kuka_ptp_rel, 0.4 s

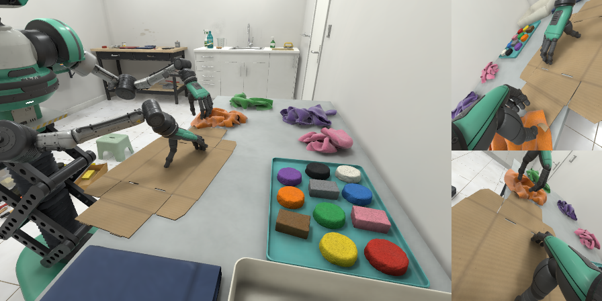R joints 56 5 -43 64 53 -68 -33, 589 48 823, 2 -1 -100, 41 91 0, 96, tips 16 -28 114, 21 123 113, 4 127 112, -13 125 109, -29 119 90. L joints 34 39 -7 92 57 -81 -22, 561 314 888, -1 1 -100, -84 54 1, 44, tips 15 -17 125, 21 -77 125, 4 -76 125, -13 -77 122, -27 -78 109. Torso joints 241. Base. Camera 878 -610 1228, -18 86 -47, 98 21 0

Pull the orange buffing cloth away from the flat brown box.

R: PTP_REL {A1 -0.02, A2 0.03, A3 0.00, A4 0.05, A5 0.00, A6 -0.01, A7 0.01}
R: SET_thumb({thumb_x -0.2, thumb_y -0.2, thumb_z 0.5})
R: SET_index({index_x 0.0, index_y 1.8, index_z -1.6})
L: PTP_REL {A1 2.34, A2 -0.49, A3 -1.71, A4 -6.55, A5 7.30, A6 -1.50, A7 -16.17}
L: GRIP(32.0)
L: SET_thumb({thumb_x 0.3, thumb_y -3.2, thumb_z -0.4})
L: SET_index({index_x 0.0, index_y -0.6, index_z 0.1})
L: SET_middle({middle_x 0.0, middle_y -2.8, middle_z -0.1})
L: SET_ring({ring_x 0.0, ring_y -1.1, ring_z -0.9})
L: SET_little({little_x 0.1, little_y -1.1, little_z 0.1})
